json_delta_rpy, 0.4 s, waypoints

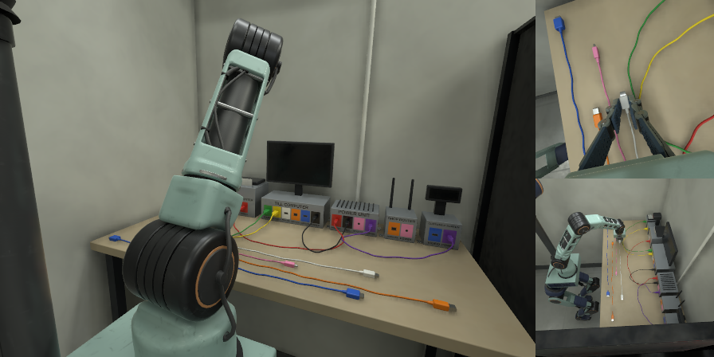R 442 301 29, 0 35 -94, 100 -1 0, 17. Base. Camera -218 -215 363, 91 37 -19, 38 -92 2

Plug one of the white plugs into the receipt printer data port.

{"arm": {"position": {"x": 0.0, "y": 0.0, "z": 15.0}, "rotation": {"roll": 0.0, "pitch": 0.0, "yaw": -0.5}, "grip": 0.00}}
